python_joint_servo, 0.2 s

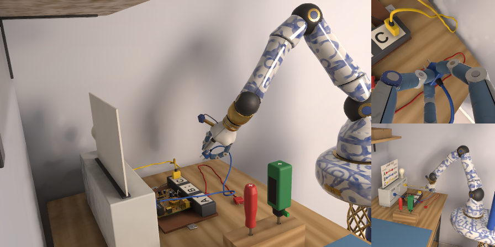R joints 43 28 29 120 93 -42 31, 489 -273 121, 24 -60 -76, -92 -38 2, 14, tips 0 -6 140, 18 3 145, -19 4 144. Torso joints 526. Base. Camera 1015 659 520, -42 -87 -26, -89 45 -6
arm.servo_j([0.749, 0.481, 0.510, 2.101, 1.621, -0.736, 0.540])
arm.gripper.move(0.014)
arm.move_thumb(0.000, -0.006, 0.140)
arm.move_index(0.018, 0.003, 0.145)
arm.move_middle(-0.019, 0.004, 0.144)
torso.move(0.526)
base.move(0.000, 0.000, 0.000)

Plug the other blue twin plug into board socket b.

arm.servo_j([0.725, 0.506, 0.538, 2.050, 1.708, -0.790, 0.315])
arm.gripper.move(0.000)
arm.move_thumb(0.000, 0.004, 0.134)
arm.move_index(-0.012, -0.007, 0.126)
arm.move_middle(0.010, -0.006, 0.127)
